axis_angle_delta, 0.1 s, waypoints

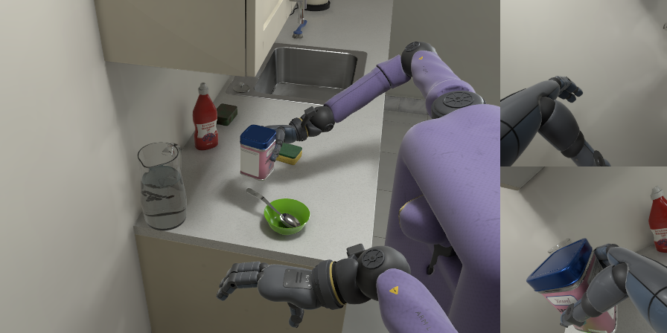R 435 -471 177, 54 77 -33, 82 -57 2, 70, tips 17 -2 106, 26 84 107, 7 84 107. L 495 134 307, 41 -10 -91, -88 23 -42, 83, tips 16 18 100, 26 -100 102, 7 -100 102. Camera 551 641 929, -7 -81 -58, -100 8 0

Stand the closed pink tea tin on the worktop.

right position: -1.0 -4.6 -3.1; rotation: 0.00 0.01 -1.00 8.2; gripper: 5.5; thumb: 0.1 2.3 0.2; index: 0.0 -2.6 -0.2; middle: 0.0 -1.4 -0.1
left position: 0.0 0.0 0.0; rotation: -0.54 0.21 0.81 0.3; thumb: 0.0 0.0 0.0; index: 0.0 -0.1 0.0; middle: 0.0 -0.1 0.0
